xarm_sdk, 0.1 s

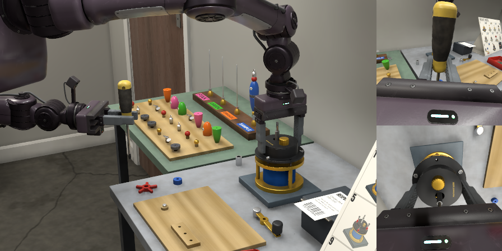R 496 -459 118, 0 0 -100, -89 45 0, 83. L 331 -137 161, 50 -87 0, -87 -50 0, 23. Base. Camera -629 -1207 693, 69 63 -36, 67 -75 -4
right.set_servo_cartesian([496.1, -459.2, 118.1, 179.8, 0.1, -116.6])
right.set_gripper_position(642)
left.set_servo_cartesian([331.5, -137.4, 161.4, -49.7, -89.8, 169.7])
left.set_gripper_position(180)
base.move(0.0, 0.0, 0.0)

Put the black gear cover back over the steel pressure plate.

right.set_servo_cartesian([496.4, -459.5, 116.5, 179.9, -0.1, -116.6])
right.set_gripper_position(566)
left.set_servo_cartesian([331.6, -137.3, 161.7, -37.4, -89.8, 157.5])
left.set_gripper_position(2)
base.move(0.1, -0.1, 0.0)
